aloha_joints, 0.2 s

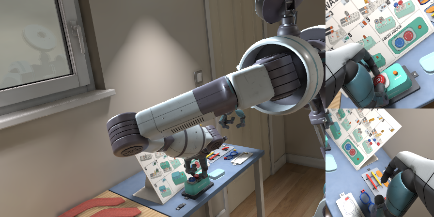R joints 13 51 -4 132 52 -75 6, 504 -281 180, 0 0 -100, 86 50 0, 21, tips 24 29 133, 25 86 135, 9 54 92. L joints 88 45 -116 132 15 -80 104, 483 99 68, 2 3 -100, -100 2 -2, 11, tips 27 -36 133, 26 -81 136, 9 -54 81. Torso joints 533. Base. Camera -361 1078 740, 69 -68 -24, -72 -68 -14
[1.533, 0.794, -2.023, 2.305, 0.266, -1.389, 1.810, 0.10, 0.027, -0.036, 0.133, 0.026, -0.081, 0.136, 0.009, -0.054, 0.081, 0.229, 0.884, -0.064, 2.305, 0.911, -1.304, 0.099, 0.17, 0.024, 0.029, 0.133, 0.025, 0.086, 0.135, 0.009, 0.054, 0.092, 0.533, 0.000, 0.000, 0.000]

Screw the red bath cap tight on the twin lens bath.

[1.555, 0.819, -2.050, 2.305, 0.244, -1.288, 1.738, 0.00, 0.025, -0.048, 0.128, 0.029, -0.067, 0.130, 0.009, -0.055, 0.079, 0.229, 0.884, -0.064, 2.305, 0.911, -1.305, 0.098, 0.17, 0.024, 0.029, 0.133, 0.025, 0.086, 0.135, 0.009, 0.054, 0.093, 0.533, 0.000, 0.000, 0.000]
